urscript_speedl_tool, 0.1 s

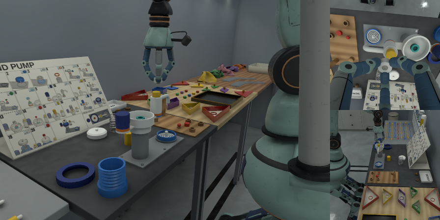R -16 134 735, 1 100 1, -85 1 -53, 19, tips 0 -17 145, 15 9 146, -16 9 146. Base. Camera 376, 1 31 95, 100 -4 0

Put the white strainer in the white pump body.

speedl(in_tool([0.116, 0.206, 0.049, -0.02, 0.00, 0.20]), a=5)
rq_move(247)
set_thumb([0.000, 0.000, 0.000])
set_index([0.000, 0.000, 0.000])
set_middle([0.000, 0.000, 0.000])
set_base([0.000, 0.000, 0.00])
